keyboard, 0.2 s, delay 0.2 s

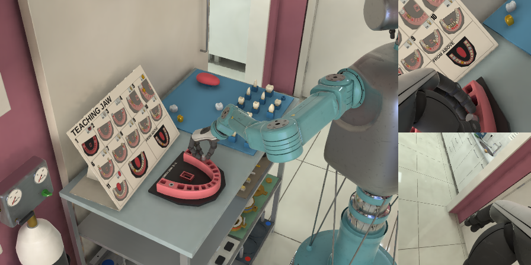R 731 861 1729, 0 100 0, -31 0 95, 96, tips 15 -12 123, 21 106 124, 4 106 125. L 23 1068 1210, 1 100 0, 93 -1 -37, 11, tips 16 -33 124, 24 -58 124, 6 -60 124. Base. Camera 1133, 0 63 78, 100 -1 0

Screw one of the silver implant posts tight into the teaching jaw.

L> q21
